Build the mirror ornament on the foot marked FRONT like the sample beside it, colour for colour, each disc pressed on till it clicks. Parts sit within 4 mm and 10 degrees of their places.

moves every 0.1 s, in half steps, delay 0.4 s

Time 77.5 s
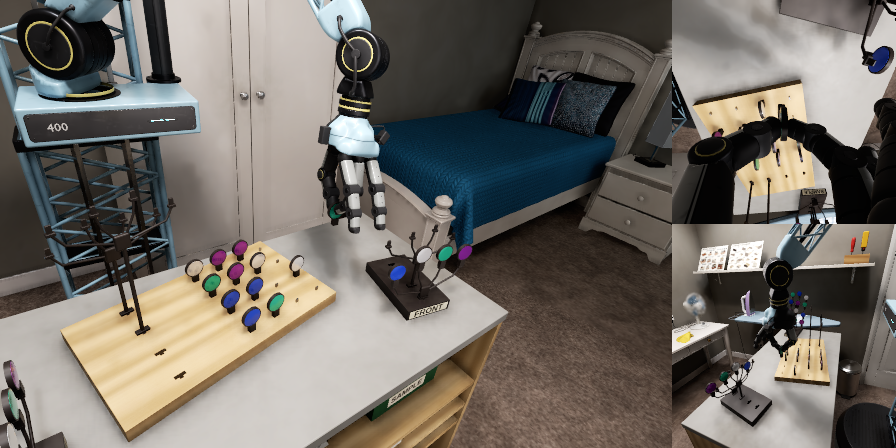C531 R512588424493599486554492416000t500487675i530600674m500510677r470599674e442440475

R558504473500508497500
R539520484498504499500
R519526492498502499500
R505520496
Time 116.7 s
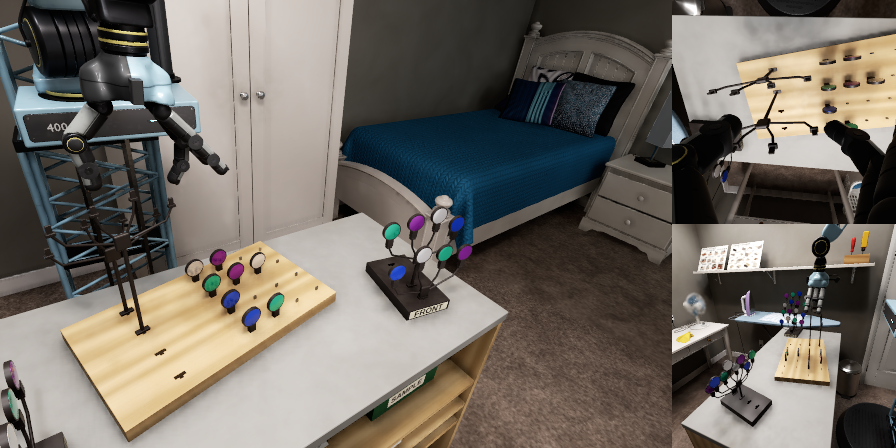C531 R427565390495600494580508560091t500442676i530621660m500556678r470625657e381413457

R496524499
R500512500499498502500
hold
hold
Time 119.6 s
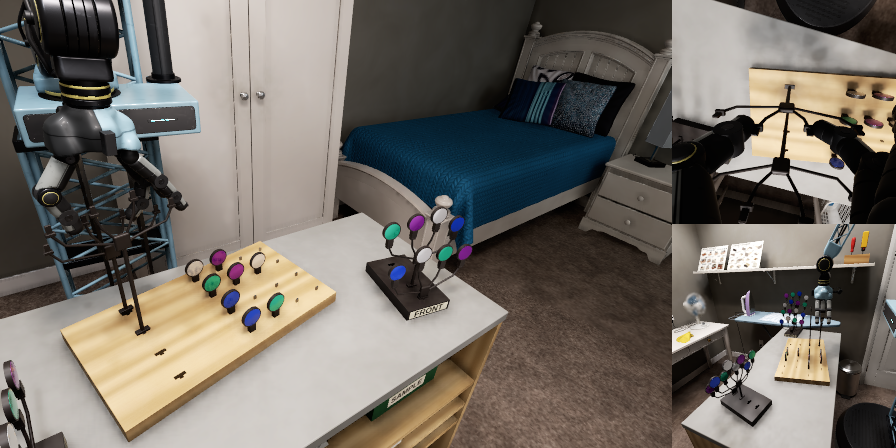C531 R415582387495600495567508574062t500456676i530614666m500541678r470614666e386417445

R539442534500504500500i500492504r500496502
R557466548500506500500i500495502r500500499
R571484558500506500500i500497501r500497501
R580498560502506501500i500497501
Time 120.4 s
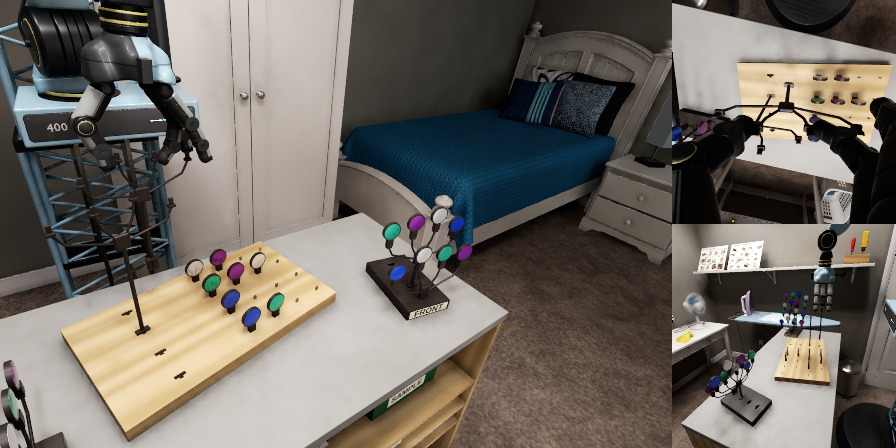C531 R429560399495600494571508570062t500456676i530597675m500541678r470600674e375411464

R597504528501508498500
R598504526501508498500
R600502523501508498500e563520490
R602502521500508500500
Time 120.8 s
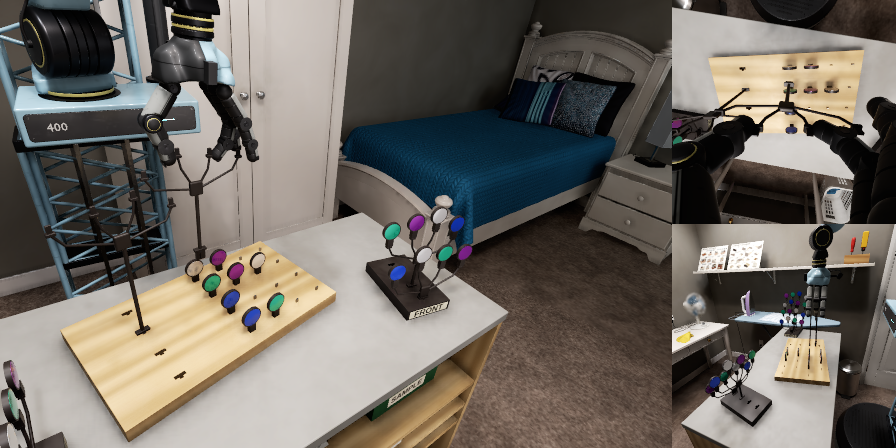C531 R449561409494600495575508566062t500456676i530595676m500541678r470596676e383412462

R602502521498508499500
R599502522500508497500
R597502520500508497500
R599504522500508500500
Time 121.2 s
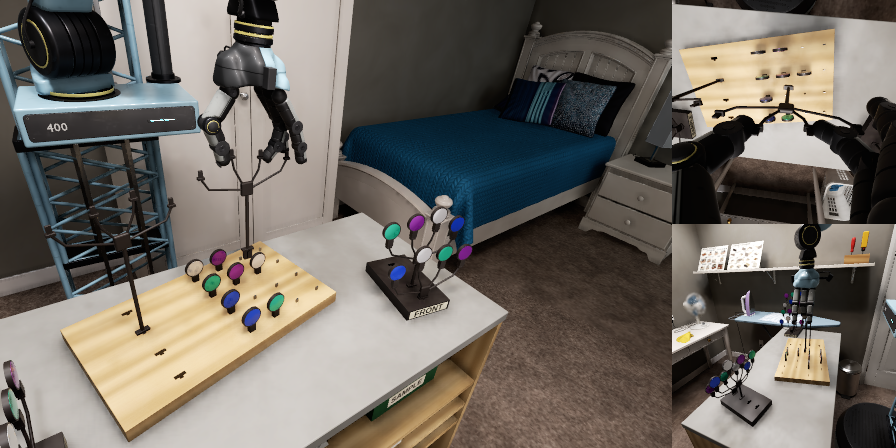C531 R473562415493600496579508560062t500456676i530595676m500541678r470596676e399417458

R602504521500508500500
R600504520500508497500
R598502519500508497500
R600502520500508497500
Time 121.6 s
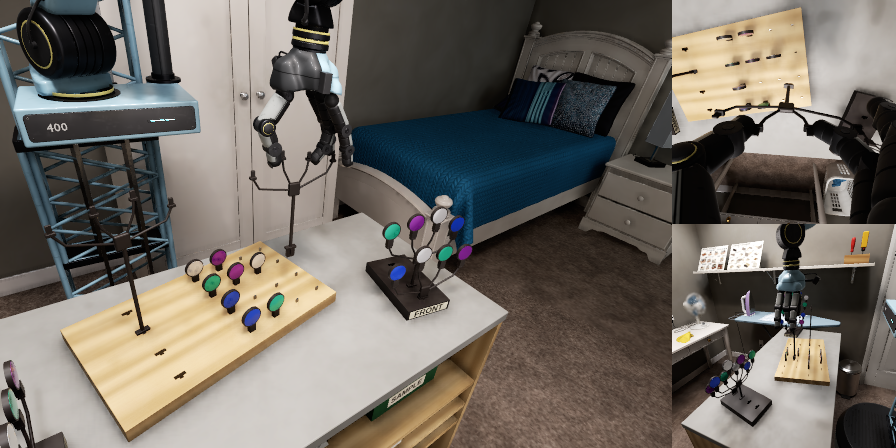C531 R491562419493600495582508556062t500456676i530595676m500541678r470596676e409422456

R603502520500508500500
R600502520500506500500
R598504519500506497500
R597508520500506497500
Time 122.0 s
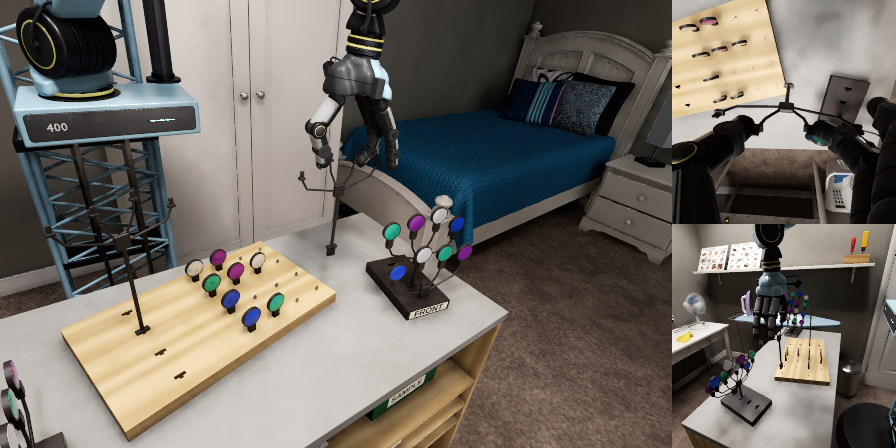C531 R516563424493600496586508550062t500456676i530595676m500541678r470596676e427432455

R593514522498506499500
R580526520498504499500e562558511
R564536515500504497500e551552508
R538540506e536538502
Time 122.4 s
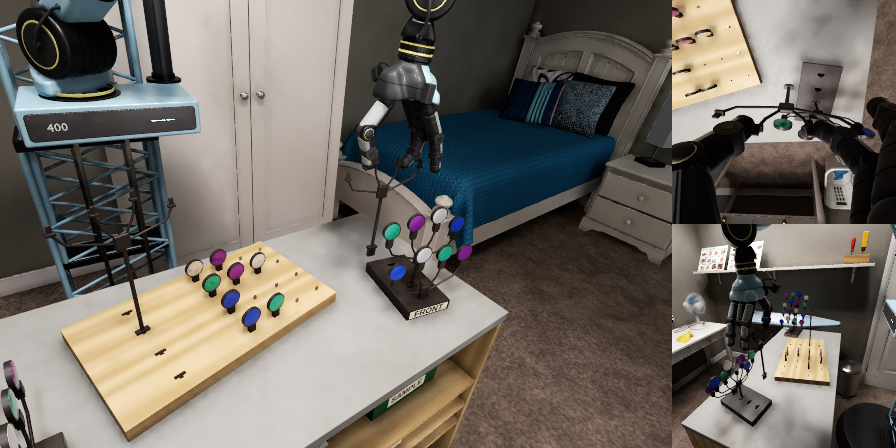C531 R535564428493600497589508546062t500456676i530595676m500541678r470596676e438440455

R517540500
R504530498
R500516500
R498506499
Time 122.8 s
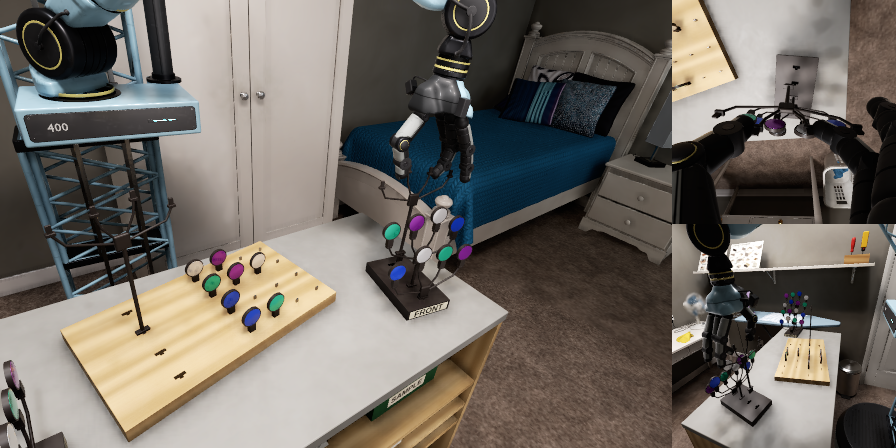C531 R551570432492600497590509543062t500456676i530595676m500541678r470596676e452453456

R498502499
hold
hold
R497500500
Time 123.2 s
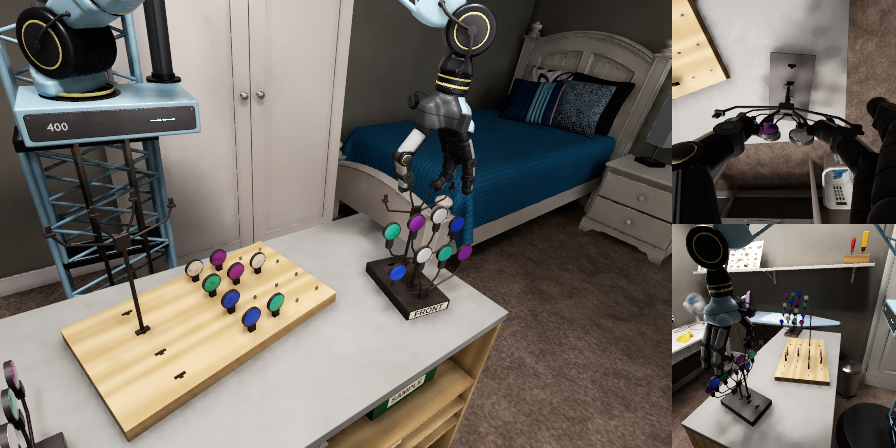C531 R552576432493600496590508543062t500456676i530595676m500541678r470596676e455457456

R497502500
R497506500501500498500
R497510500502500497500
R498508499
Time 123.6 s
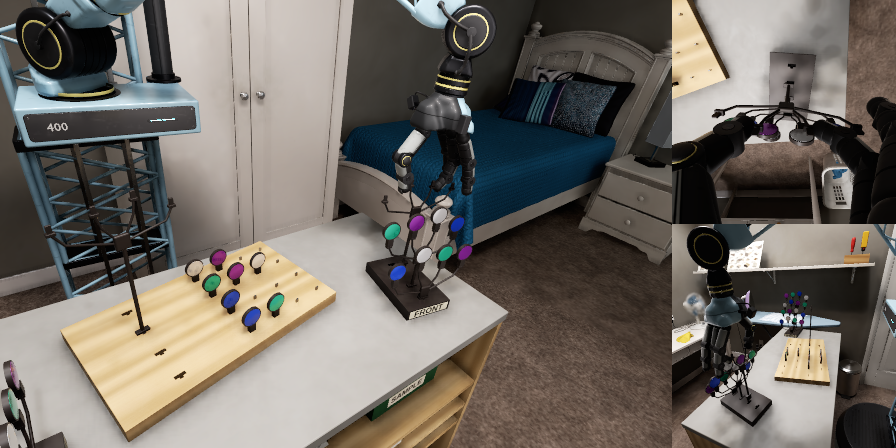C531 R552576431493600496590508543062t500456676i530595676m500541678r470596676e455457456

R498504499
R498506499
R498508499
hold
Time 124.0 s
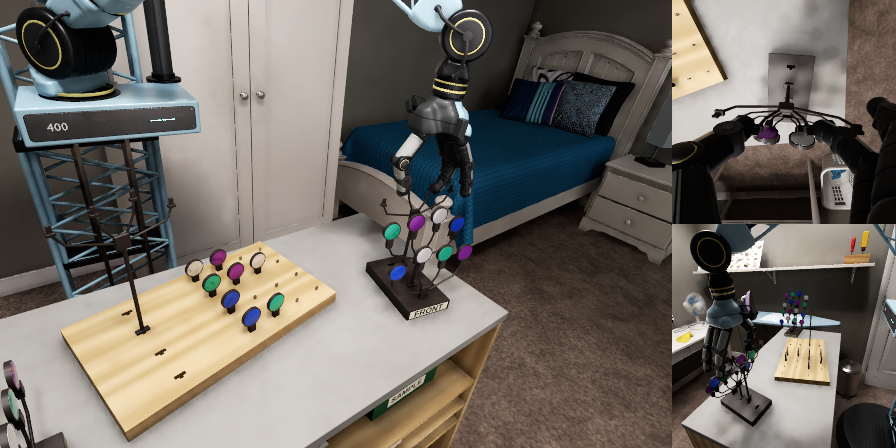C531 R552578432494600497590506543062t500456676i530595676m500541678r470596676e455457455

hold
hold
R500504500
R500512500
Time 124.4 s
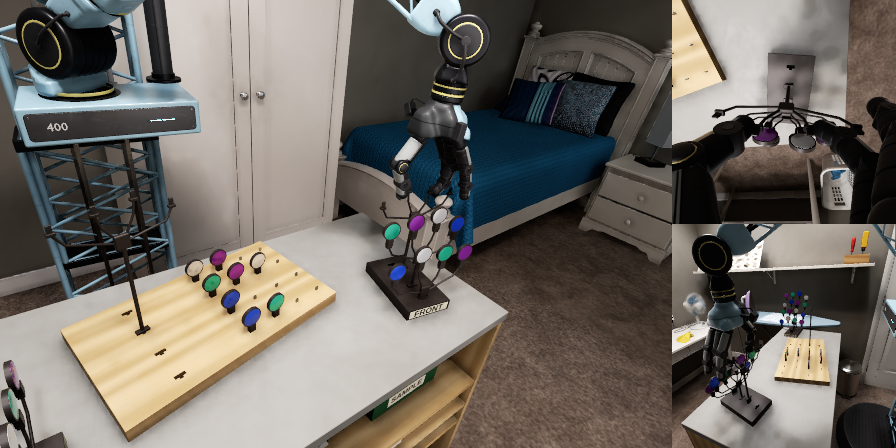C531 R552580431495600498590506543062t500456676i530595676m500541678r470596676e455457455

R500518500
R498518499
R498514499
R498508499
R499504502
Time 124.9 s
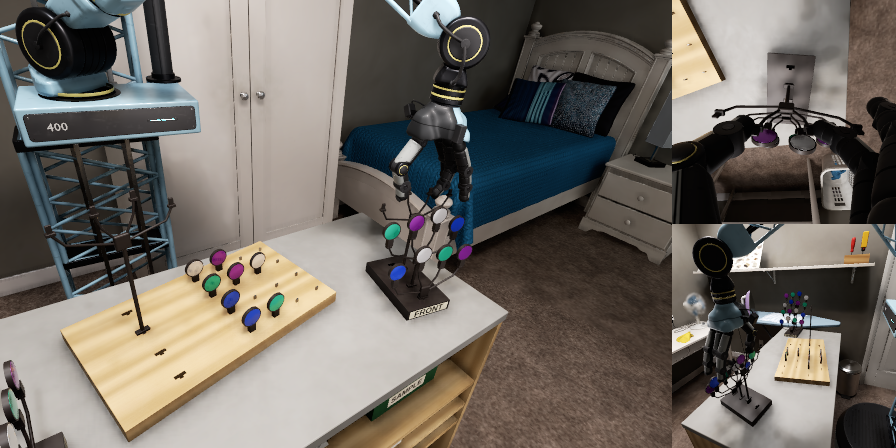C531 R552581431495600498590506543062t500456676i530595676m500541678r470596676e455458454

hold
hold
hold
Rt500512498m500482497
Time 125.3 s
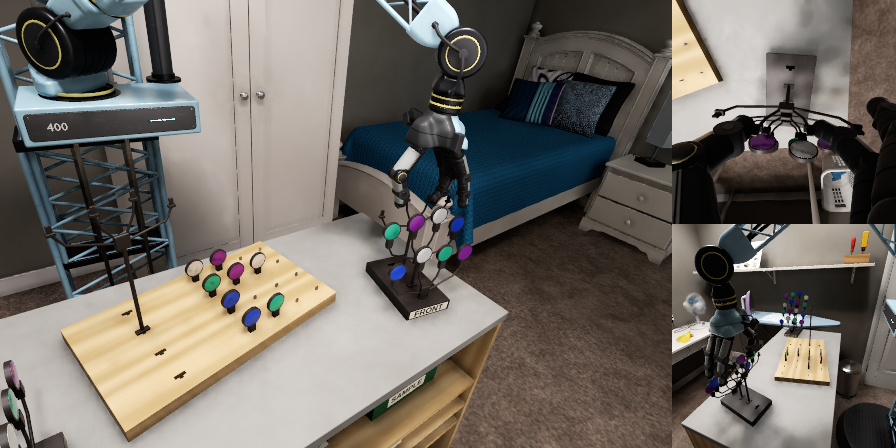C531 R552584431495600498590506543062t500456676i530595676m500541678r470596676e456460454

R500500500t500501500m500499500
Rt500499500m500501500
R500498500
R500492500t500499500
R500482500t500499500m500500499
R500466500t500495500i500502499m500504500r500502499
R498454499t500493500i500515492m500507500r500515492
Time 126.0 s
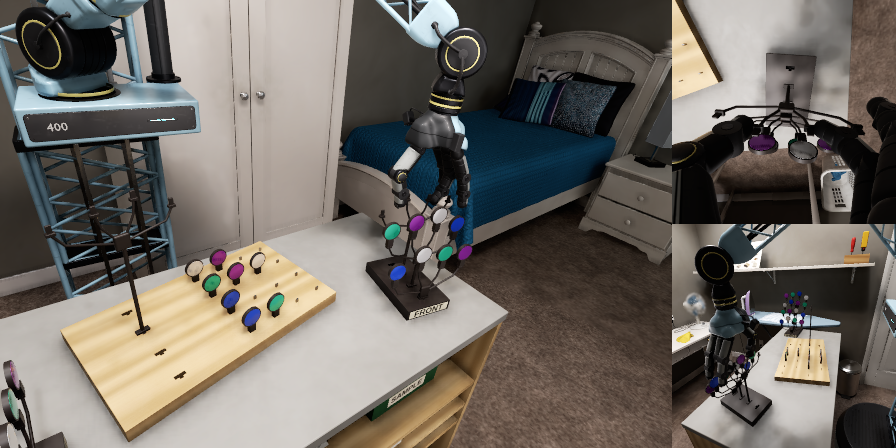C531 R552584432495600498590506543065t500455676i530595676m500544678r470596676e456460454

R498456499t500495500i500520489m500505500r500517490
R500464500i500517490r500516490
R500478500i500514490r500515489
R500492500i500511491r500512491
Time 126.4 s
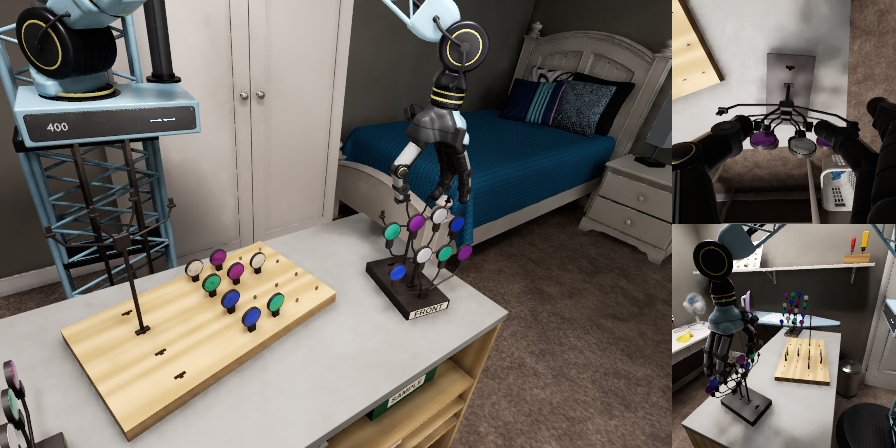C531 R552581432495600497590506543068t500453676i530595676m500544678r470596676e455458455

Ri500508493r500508493
Ri500505496
Rr500502498
hold
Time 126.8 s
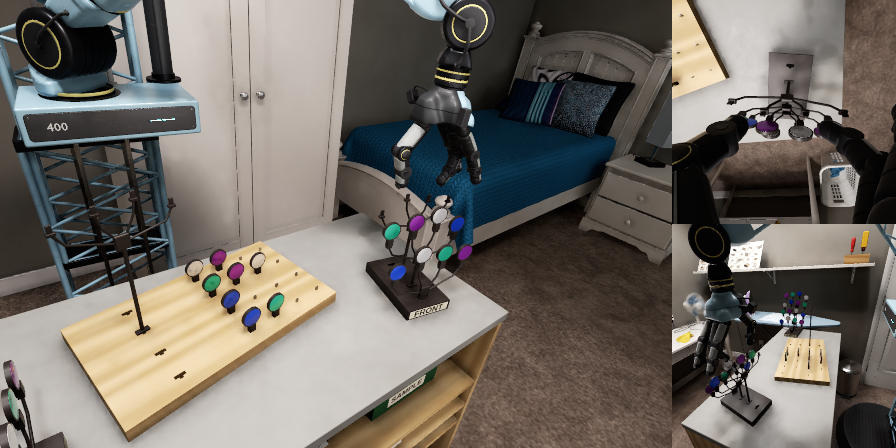C531 R552573432495600497590506543077t500449676i530616664m500549678r470616664e453455455

hold
hold
R496490499500504500500t500504500m500496500
R488478499498506499500t500507500m500493500
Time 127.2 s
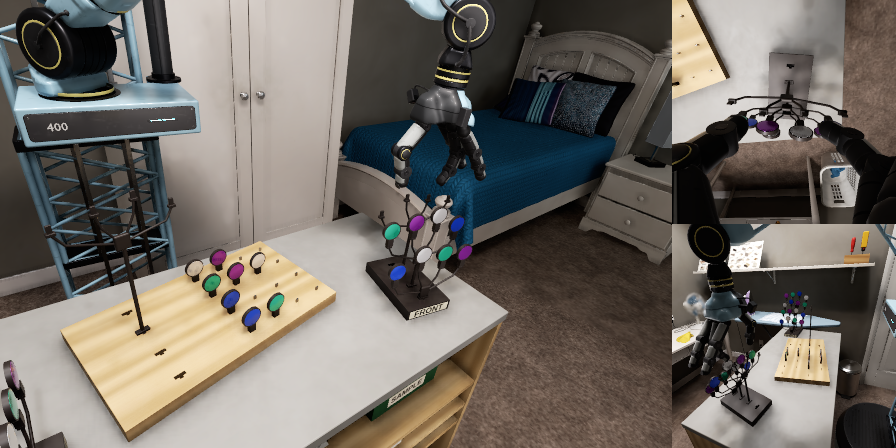C531 R552573432495600497590506543077t500449676i530625657m500549678r470624657e453455455

R468474496498510499500t500510500m500490500
R446480495498514499500t500511500m500489500
R422498491497522498500t500512500m500489500
R404514491494528498500t500512500m500489500
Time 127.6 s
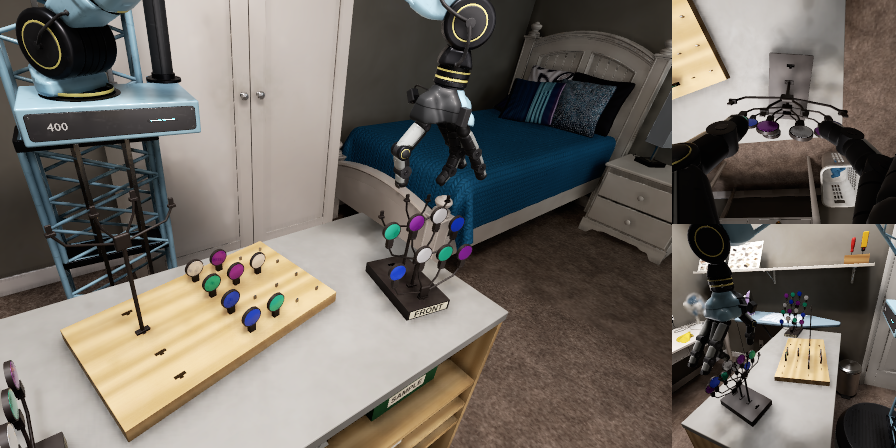C531 R552572432495600498591506542076t500449676i530625657m500549678r470625657e453455455

R399524492494532498500t500512500m500489500
R402528491496534499500t500512500m500489500
R403532490496534499500t500504499i500499501m500495499r500499501
R406532492494534498500t500513496i500495505m500481494r500494505e467470528
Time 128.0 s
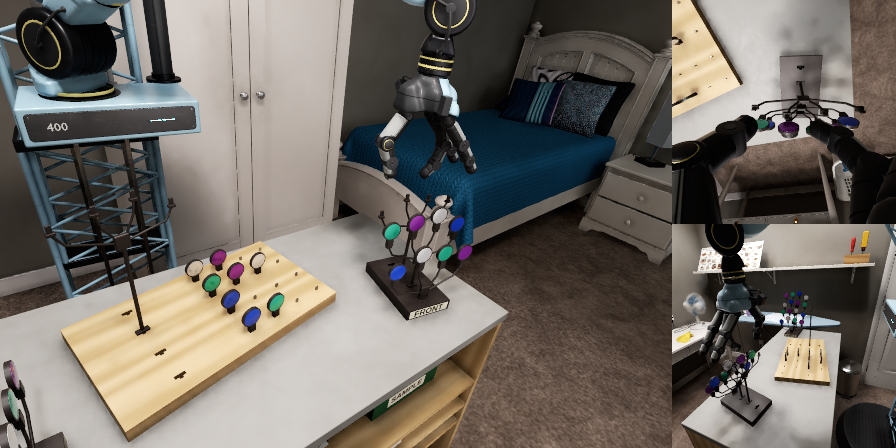C531 R539570430496600496596505529049t500462676i530625657m500535678r470625657e442443458

R408530493494536498500t500502500i500500499m500499500r500501500
R410530493494536498500t500502500i500501499m500498500r500501499
R413534490494536498500t500511497i500497502m500486495r500497502
R414538491494536498500t500498501i500502499m500503501r500501499
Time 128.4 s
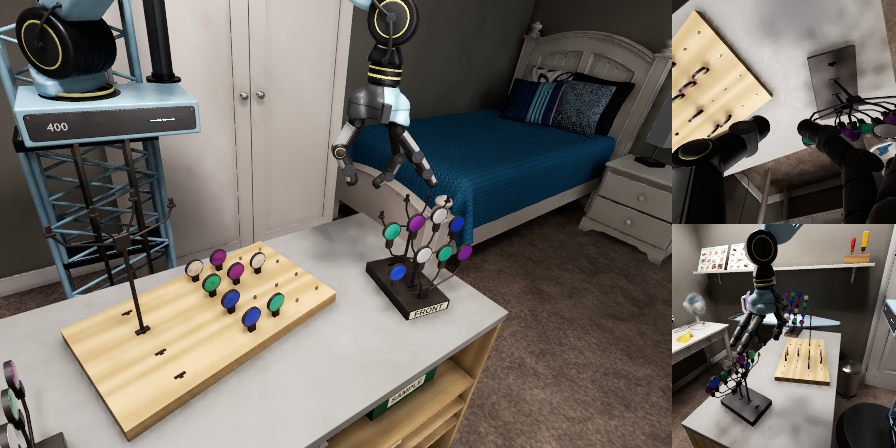C531 R518576428496600493600504504027t500473675i530624657m500524677r470624657e433435462

R415542494494534498500t500506498i500498502m500493498r500498502
R415546494494534495500t500495502i500503498m500510504r500503497
R416554492494534495500t500496502m500507503r500502498
R420564493494534495500
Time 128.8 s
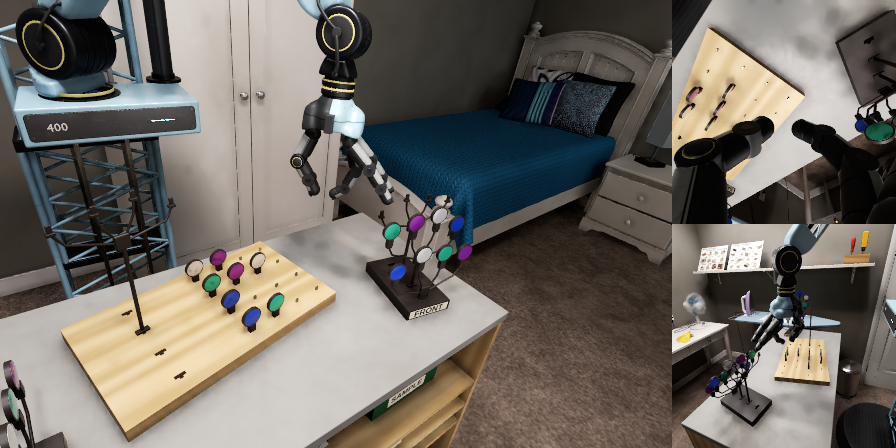C531 R501582426497599490598501480013t500479674i530623658m500515675r470622659e429431465

R430576493495532496500
R442584494495528496500
R460584497495524496500
R477578500497518498500
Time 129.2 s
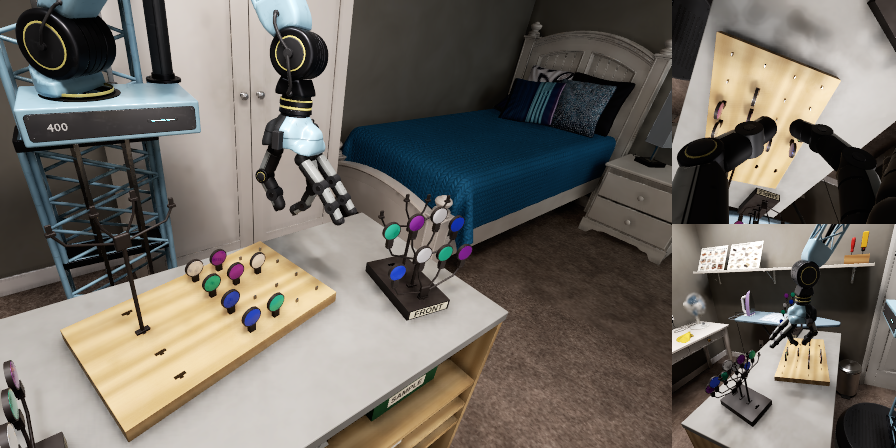C531 R483593425497599487589497455016t500479675i530624658m500518677r470623658e427430468

R492566501498510499500
R497552500
R500534500
R500520500
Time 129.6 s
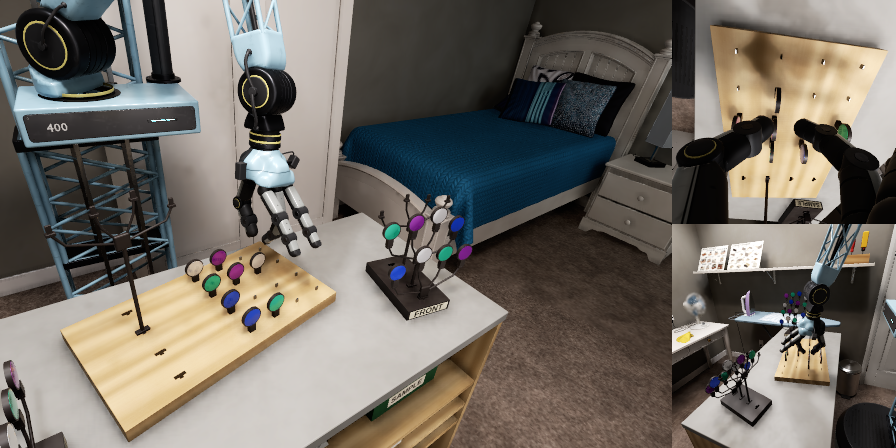C531 R470610423497599484578492437021t500477676i530624657m500521678r470624657e437437467

R501510498
hold
hold
hold
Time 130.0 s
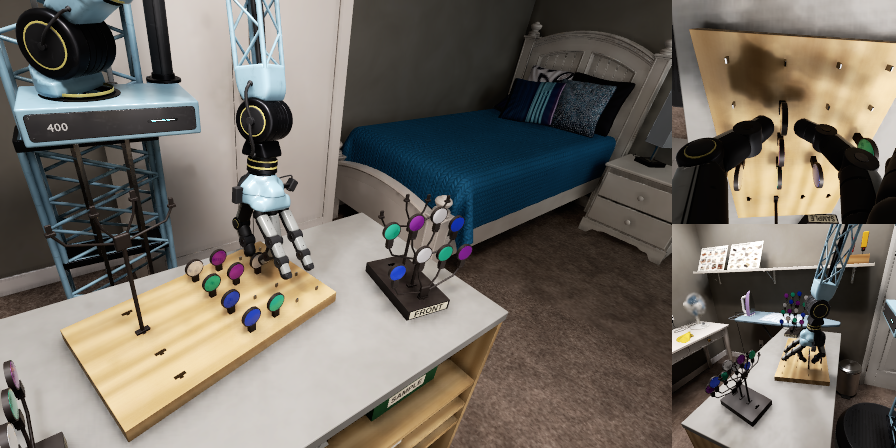C531 R469622423497599484575492434021t500477676i530624657m500521678r470624657e446445465

Rt500504500m500497500
Rt500505500m500495500
Rt500505500m500495500
Rt500505500m500495500
Rt500505500m500495500
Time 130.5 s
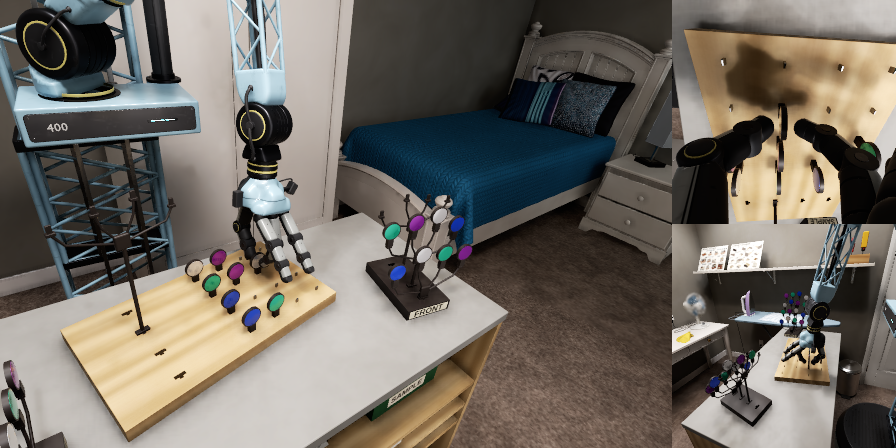C531 R469623423497599484575491434021t500477676i530624657m500521678r470624657e447446464

Rt500505500m500495500
Rt500505500m500495500
Rt500505500m500495500
Rt500505498i500499500m500492497r500500501
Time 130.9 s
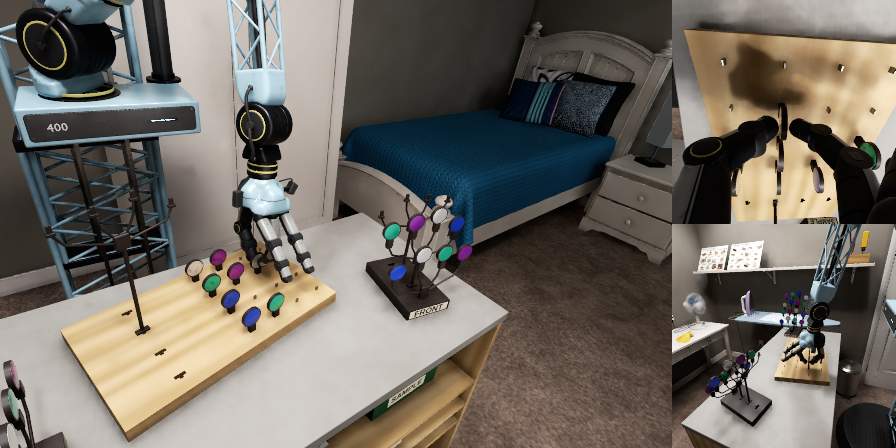C531 R469623423497599484575491434008t500483676i530624657m500515678r470624657e447446464

Rt500515492i500496503m500476487r500497503
Rt500524486i500493506m500462476r500493506
Rt500526484i500492506m500460473r500493506
R499494502t500526486i500492506m500459474r500492506
R499482502t500526486i500492506r500492506
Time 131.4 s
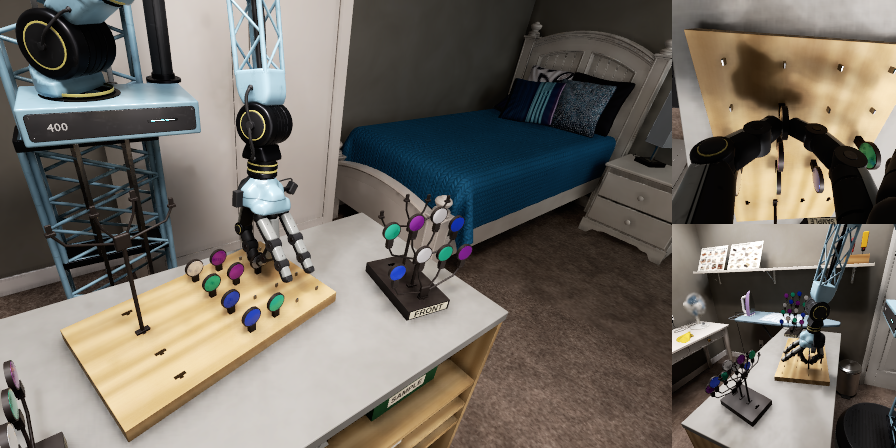C531 R469623423497599484575491434001t500487676i530623658m500511679r470625657e447446464

R506464499500502500500i500492505r500492506
R516442499500504500500i500492505r500492505
R536428499500508500500i500492505r500492505
R558424499500512500500i500492505r500492505
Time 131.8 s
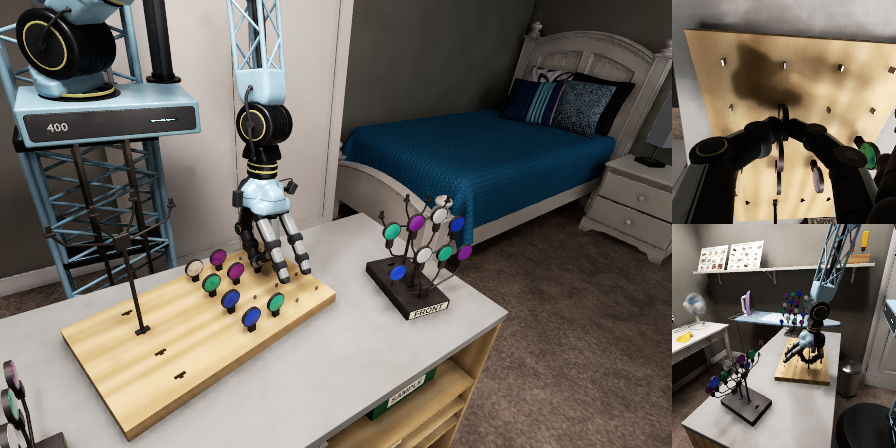C531 R469622423497599484575491434000t500488675i530614665m500510677r470616664e445445465

R577428498500514500500i500492504r500492505
R587432498500514500500i500493503
R590436497500516500500i500495502r500497501
R591438498500518500500
